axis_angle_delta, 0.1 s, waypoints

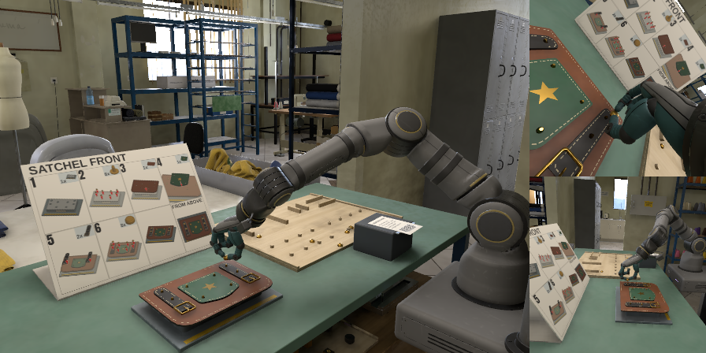R 491 363 58, 7 1 -100, 98 17 7, 4, tips 15 27 90, 16 49 92, 6 37 54. Base. Camera -171 876 450, 70 -67 -24, -69 -72 -1

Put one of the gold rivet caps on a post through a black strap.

position: -0.1 0.3 -0.9; rotation: 0.55 0.32 0.77 0.6; gripper: 0.0; thumb: 0.0 0.4 -0.2; index: 0.0 -0.3 -0.2; middle: 0.0 -0.1 0.1
base: 0.0 -0.1 0.0
